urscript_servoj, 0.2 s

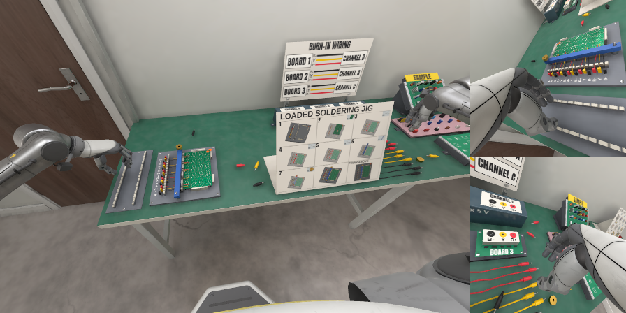R joints 28 84 -33 72 65 -53 42, 599 -791 141, 0 0 -100, 78 -63 -1, 40, tips 14 23 134, 26 79 136, 7 78 136, -11 44 71. L joints 26 66 -28 112 78 -60 -13, 599 342 71, 0 0 -100, -64 77 0, 31, tips 15 -27 134, 25 -74 135, 7 -74 135, -12 -75 131. Torso joints 711. Base. Camera 132 -12 597, 65 -10 -75, -15 -99 0
servoj([0.4903, 1.4598, -0.5719, 1.2624, 1.1261, -0.9298, 0.7317]) # right
rq_move(158) # right
set_thumb([0.014, 0.023, 0.134]) # right
set_index([0.026, 0.079, 0.136]) # right
set_middle([0.007, 0.078, 0.136]) # right
set_ring([-0.011, 0.044, 0.071]) # right
servoj([0.4585, 1.1443, -0.4809, 1.9474, 1.3688, -1.0544, -0.2210]) # left
rq_move(179) # left
set_thumb([0.015, -0.027, 0.134]) # left
set_index([0.025, -0.074, 0.135]) # left
set_middle([0.007, -0.074, 0.135]) # left
set_ring([-0.012, -0.075, 0.131]) # left
set_torso([0.711])
set_base([0.000, 0.000, 0.0000])

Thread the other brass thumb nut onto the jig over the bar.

servoj([0.4347, 1.4574, -0.5539, 1.1476, 1.2074, -0.8488, 0.6033]) # right
rq_move(157) # right
rq_move(180) # left
set_ring([-0.012, -0.074, 0.131]) # left
set_base([0.000, 0.000, -0.0004])
